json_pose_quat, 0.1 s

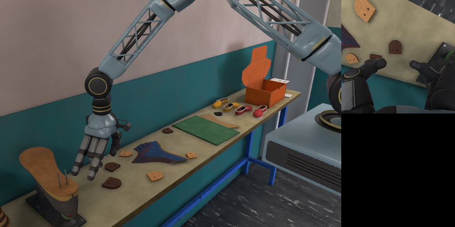R 644 430 917, 0 -1 -100, -42 91 -1, 58, tips 0 -42 166, 30 125 157, 0 40 168, -30 125 157. Camera -156 871 1468, 67 -63 -39, -68 -74 1
{"arm": {"position": [0.644, 0.430, 0.917], "rotation": [0.001, 0.212, -0.977, 0.003], "gripper": 0.058, "thumb": [0.000, -0.042, 0.166], "index": [0.030, 0.125, 0.157], "middle": [0.000, 0.040, 0.168], "ring": [-0.030, 0.125, 0.157]}}

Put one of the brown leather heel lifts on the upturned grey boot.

{"arm": {"position": [0.648, 0.422, 0.879], "rotation": [-0.001, 0.219, -0.976, -0.001], "gripper": 0.060, "thumb": [0.000, -0.043, 0.167], "index": [0.030, 0.124, 0.157], "ring": [-0.030, 0.124, 0.157]}}
